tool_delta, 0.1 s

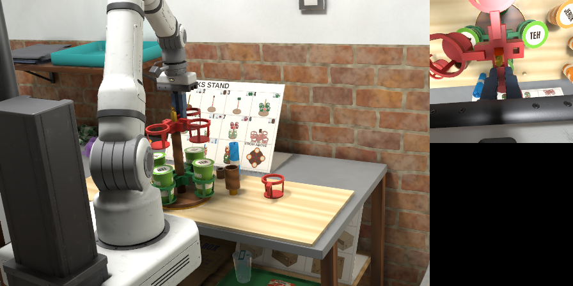R -137 451 1611, 1 100 0, -86 0 50, 11. Camera 714, -3 32 95, 100 8 0

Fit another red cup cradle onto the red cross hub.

R501499501500500500512
